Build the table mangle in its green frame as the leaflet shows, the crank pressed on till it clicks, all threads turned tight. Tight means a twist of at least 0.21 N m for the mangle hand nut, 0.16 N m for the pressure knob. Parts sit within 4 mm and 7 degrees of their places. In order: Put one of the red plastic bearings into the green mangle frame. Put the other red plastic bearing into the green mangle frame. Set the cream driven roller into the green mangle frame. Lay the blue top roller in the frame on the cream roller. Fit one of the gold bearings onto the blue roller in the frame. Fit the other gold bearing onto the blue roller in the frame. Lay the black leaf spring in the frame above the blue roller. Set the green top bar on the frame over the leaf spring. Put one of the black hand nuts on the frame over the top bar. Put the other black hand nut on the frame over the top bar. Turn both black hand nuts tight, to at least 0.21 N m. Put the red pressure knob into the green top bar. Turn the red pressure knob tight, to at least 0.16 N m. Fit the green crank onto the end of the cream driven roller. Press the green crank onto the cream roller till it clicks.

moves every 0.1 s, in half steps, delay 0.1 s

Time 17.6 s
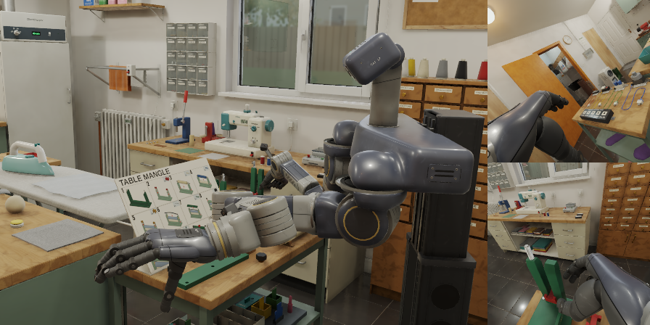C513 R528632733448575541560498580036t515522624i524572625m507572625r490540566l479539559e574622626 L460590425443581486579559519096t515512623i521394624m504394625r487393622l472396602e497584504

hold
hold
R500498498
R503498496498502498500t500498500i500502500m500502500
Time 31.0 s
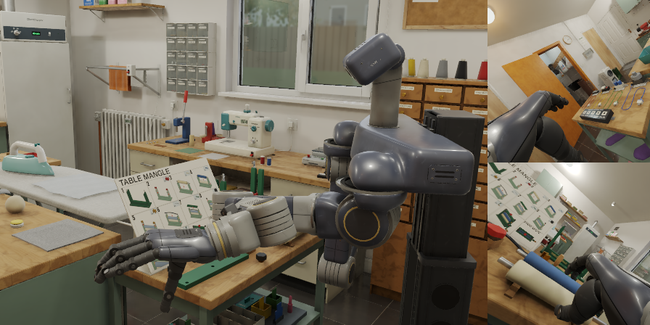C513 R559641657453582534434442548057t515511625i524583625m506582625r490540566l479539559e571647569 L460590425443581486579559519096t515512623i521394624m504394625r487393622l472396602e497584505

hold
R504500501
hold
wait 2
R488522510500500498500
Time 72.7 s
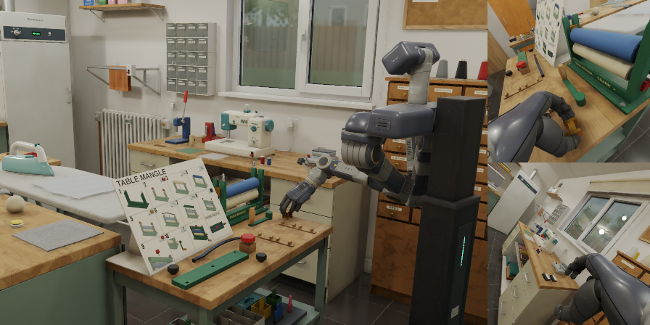C513 R656590796480581555473441576056t515511625i523582626m507582625r490540566l478539560e681637726 L550653713474593527573500569029t515475624i523431625m507432625r490459565l479461559e641613664

L498468498502500500500m500506498r500500497
L494440501t500489498i499506499m500507498r500500497l501499497
L486422510506498501500e499464530
L477418519510498502500r500500497l500500498e492458539
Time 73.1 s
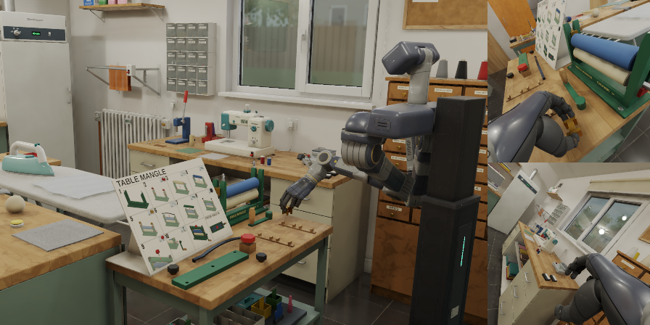C513 R656590796480581555473441576056t515511625i523582626m507582625r490540566l478539560e681637726 L549646713474593528573499569026t515473624i524432625m506433625r490460562l480461556e642611666

L470416524514498502500t501488497r500500497l500500498e485458542
L464414525514498502500e481458544
L461412528514496502500e475452547
L460412534512496502500i500505499r499499498l500499498e468448548
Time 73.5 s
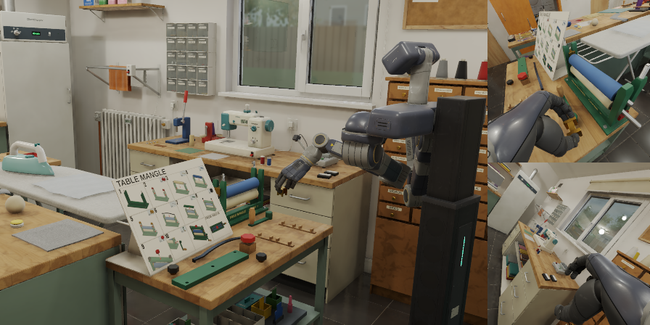C513 R656590796480581555473441576056t515511625i523582626m507582625r490540566l478539560e681637726 L543628719473590535572494570026t515474624i523432625m506433625r491460559l479461553e639601675

L455416540508494501500e455444552
L451424543504492501500e441446554
L443436552494488499500e418444556
L438446559484486498500r500498499l500499499e396440555
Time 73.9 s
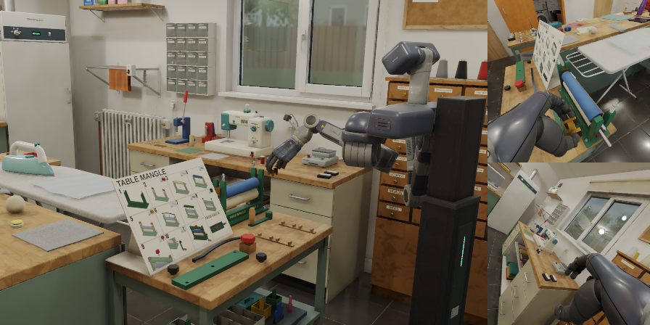C513 R656590796480581555473441576056t515511625i523582626m507582625r490540566l478539560e681637726 L533610728471587539568491573026t515474624i524432625m506433625r490459557l479460551e629589686

L441458556481486495500e388444543
L450470545483488495500e392452530
L472484524490494498500e435470514
hold
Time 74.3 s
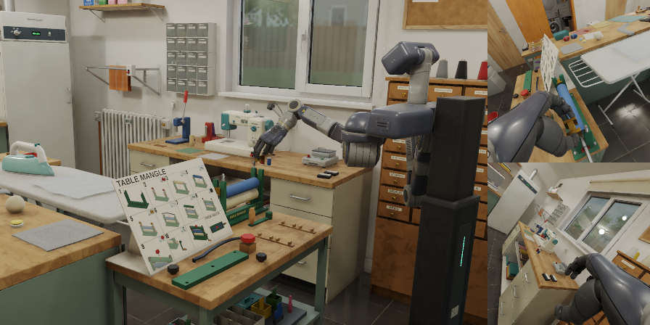C513 R656590796480581555473441576056t515511625i523582626m507582625r490540566l478539560e681637726 L521601739470592523560499580026t515474624i524432625m506433625r490457556l478459551e606577696

hold
hold
hold
L498500498
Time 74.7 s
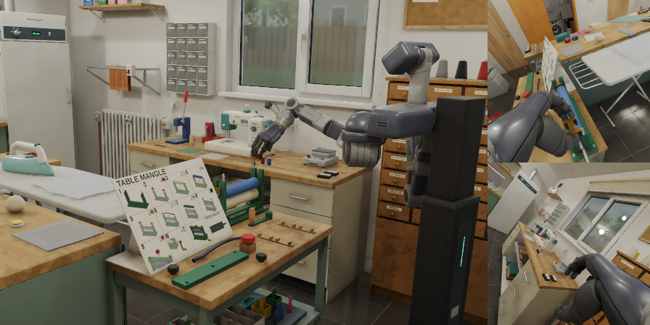C513 R656590795480581555473441576056t515511625i523582626m507582625r490540566l478539560e682637725 L520600740470593522559500581026t515474624i524432625m506433625r490457556l478459551e604576696

L498500498
L499500496
hold
hold
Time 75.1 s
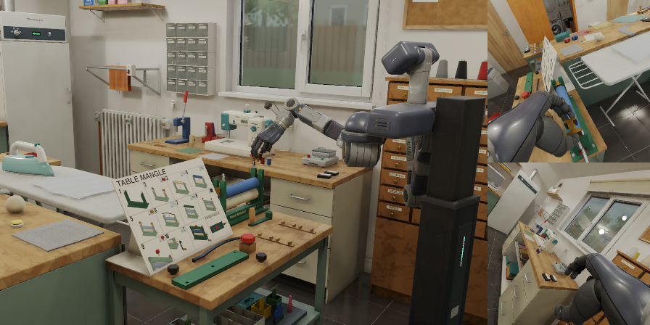C513 R656590796480581555473441576056t515511625i523582626m507582625r490540566l478539560e681637726 L519601740470593522559500580026t515474624i524432625m506433625r490457556l478459551e604576696

hold
L503522496500500502500
L503546496499502504500
L503556496
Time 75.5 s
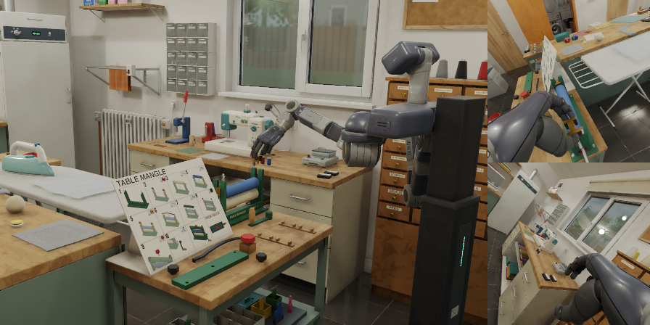C513 R656590796480581555473441576056t515511625i523582626m507582625r490540566l478539560e681637726 L520604740469592522560501580026t515474624i524432625m506433625r490457556l478459551e605578696

L501552496500500500500
L501548496
L500542498e498516498
L500538498e500512498
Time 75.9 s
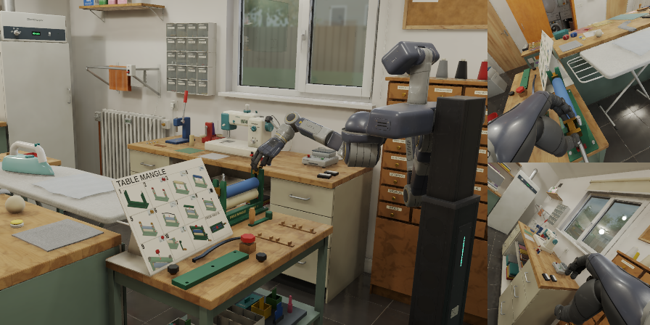C513 R656590796480581555473441576056t515511625i523582626m507582625r490540566l478539560e681637726 L520616740469592522560501580026t515474624i524432625m506433625r490457556l478459551e606585695

L503534496
L501518496
L501504496
hold
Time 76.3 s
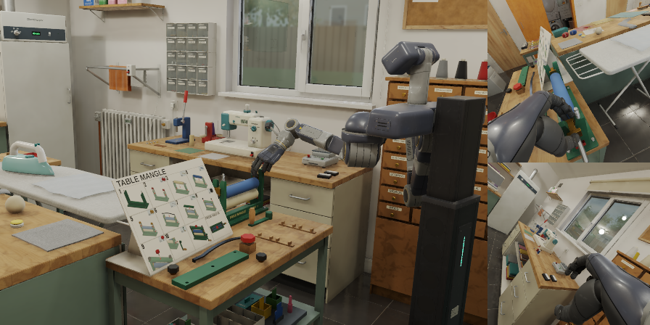C513 R656590796480581555473441576056t515511625i523582626m507582625r490540566l478539560e682637726 L520621740468592522560501580026t515474624i524432625m506433625r490457556l478459551e607588694

hold
L498502498t500491498i499504499m500504499
Lt500497500i500501500m500501500
Lt500501500i500499500m500499500
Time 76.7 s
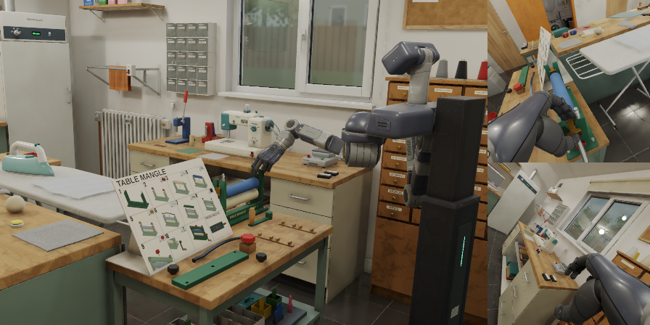C513 R656590796480581555473441576056t515511625i523582626m507582625r490540566l478539560e681637726 L520621740468592522560502580026t515474624i523432625m506433625r490457556l478459551e606588694

Lt500502500i500498500m500498500
Lt500503500i500496500m500496500
hold
Lm500495501
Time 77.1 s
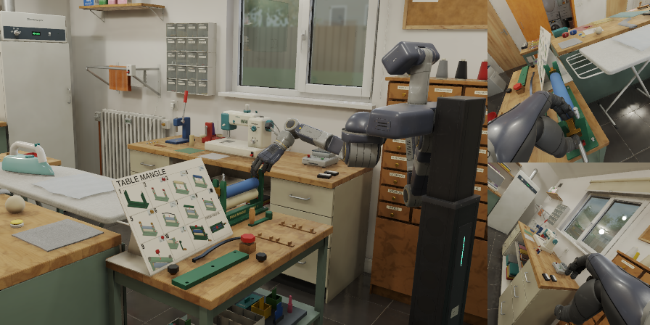C513 R656590796480581555473441576056t515511625i523582626m507582625r490540566l478539560e681637726 L520621740468592522560501580031t515477624i524429625m506432624r490457556l478459551e606588694

hold
L501498496m500495502
L501484494m500494502
L503466492m500494502
L505446493m500499500r500501502l500501501
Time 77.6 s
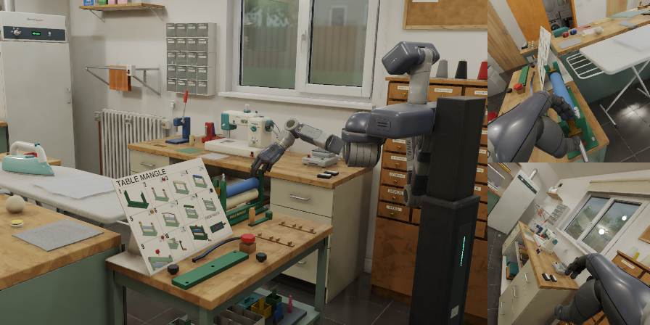C513 R656590796480581555473441576056t515511625i523582626m507582625r490540566l478539560e682637726 L520620740469592522560501580035t515478625i524428625m506428625r490457556l478459551e607587694

L507434491r500501504l500502505
L509432491m500502499r500503505l500501504e506466503
L507438491r500501506l501501506e503462505
L503462492m500501500
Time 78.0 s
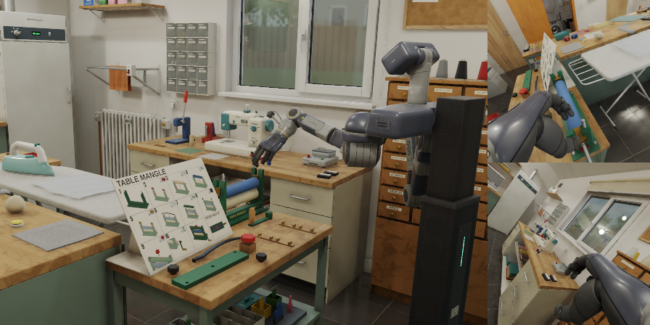C513 R656590796480581555473441576056t515511625i523582626m507582625r490540566l478539560e682637726 L522608739468592522560501580036t515478625i524428625m506427625r490459560l478460554e608582695

L501488496r500499503l501501504
Lr500500502l500500502
Lr500500502
Ll500500501
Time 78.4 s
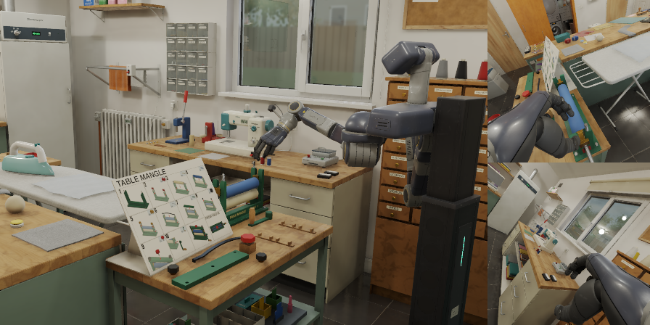C513 R656590796480581555473441576056t515511625i523582626m507582625r490540566l478539560e681637725 L522603739469592522560501580035t515478625i524428625m506428625r490459564l479461559e608579695

Lr500501501
L501498496
L503498496
hold
L501498496
hold
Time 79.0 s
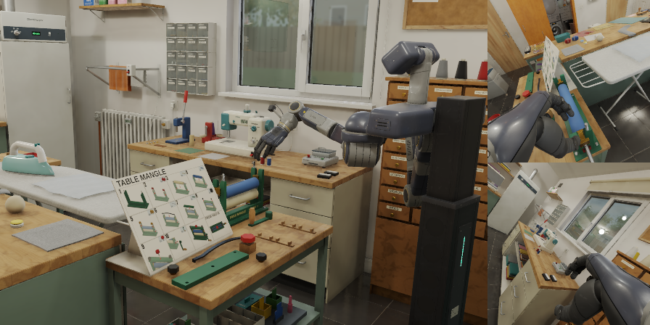C513 R656590796480581555473441576056t515511625i523582626m507582625r490540566l478539560e681637725 L523603739469592522560501580035t515478625i524428625m506428625r490460566l478461560e609579695

hold
L489510464501514506500t500494500i500505500m500505500
L481520430504528511500
L477522413504534515500i500505500m500505500
L473522411504534515500t501496499m500502499e558548468
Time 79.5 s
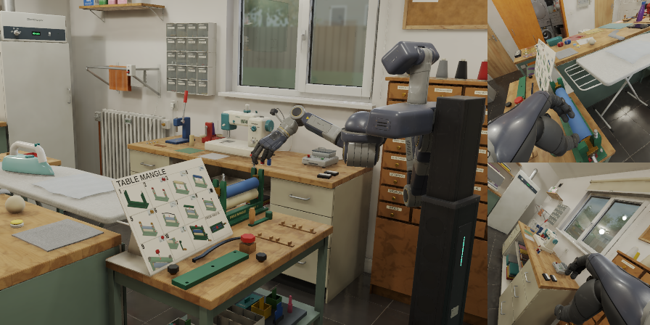C513 R656590796480581555473441576056t515511625i523582626m507582625r490540566l478539560e681637725 L520606730467590528570503571026t515473625i524432625m506432625r490460566l478461560e616585693

L472524409500536512500t501500500m500501500e545534473
L470526406496536510500m500501500e529524480
L470526408493536507500t500501500e514514490
L472528409489536504500e494504501
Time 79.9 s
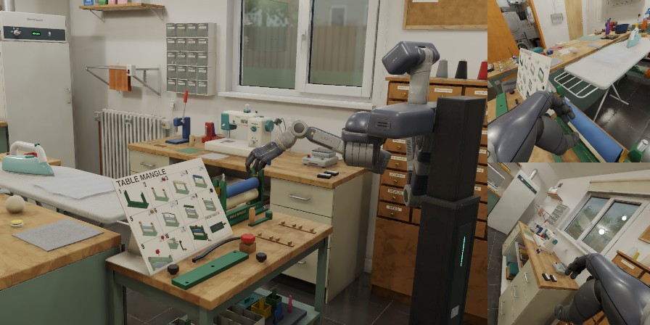C513 R656590796480581555473441576056t515511625i523582626m507582625r490540566l478539560e681637726 L514611711469588537586510549023t516472624i524434625m506434625r490460566l478461560e626593687

L471528411488536502500
L471530413486536502500
L471528414484536501500
L471528416482534499500
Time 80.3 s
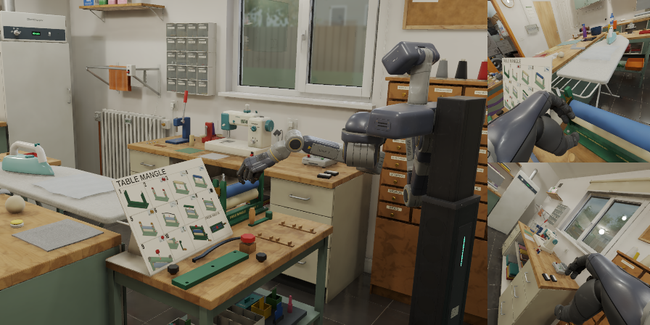C513 R656590796480581555473441576056t515511625i523582626m507582625r490540566l478539560e681637726 L508618692477591535596515524023t515472624i524434625m506434625r490460566l478461560e621595688

L472528419482534497500
L472530419482536497500
L472530419482536497500
L472528419484536498500
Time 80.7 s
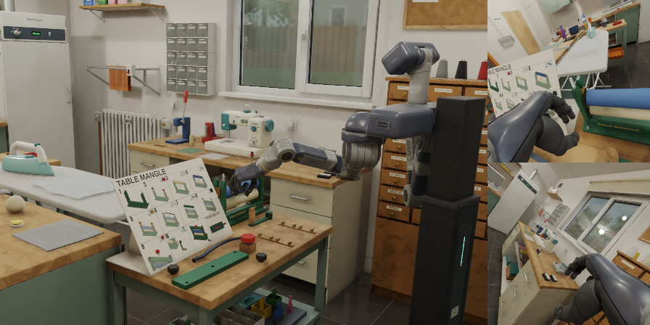C513 R656590796480581555473441576056t515511625i523582626m507582625r490540566l478539560e682637726 L502624674487595527599514496023t515472624i524434625m506434625r490460566l478461560e602602690

L474528419484536498500e392522481
L474530419482534499500e395520470
L472530419482534499500e401522462
L474530419482534497500e402522452
